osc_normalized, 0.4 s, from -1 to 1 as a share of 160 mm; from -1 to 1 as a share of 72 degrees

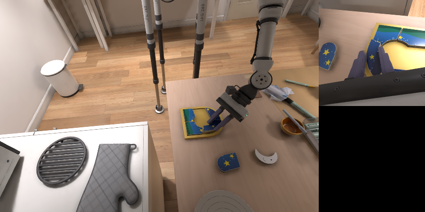R 738 224 44, 52 -62 -59, -76 -65 1, 28. Base. Camera 1095 124 603, -60 -18 -78, -17 98 -9

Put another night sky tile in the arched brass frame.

[0.004, 0.003, -0.062, 0.000, 0.000, -0.004, 0.68, 0.000, 0.000, 0.000]
